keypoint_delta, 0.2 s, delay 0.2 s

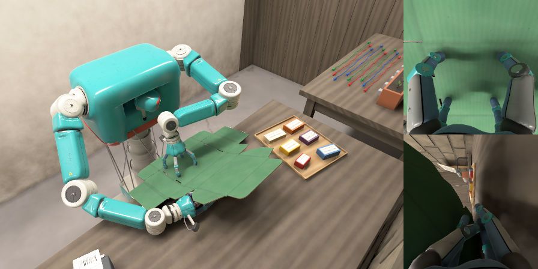R 14 846 591, 86 5 50, -38 72 58, 0, tips 0 21 112, 18 0 130, 0 25 131, -13 0 129. L -106 879 773, 16 97 -17, 3 17 98, 113, tips 0 63 123, 63 0 123, 0 -63 123, -64 0 122. Base. Camera 1676, -1 67 74, 100 2 0

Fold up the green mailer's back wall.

R501498499500501501500501501t500503497i500500500m500497500r491500502 L521511480463487533470525538t500499500i499500500m500501500r504500502 B500500500
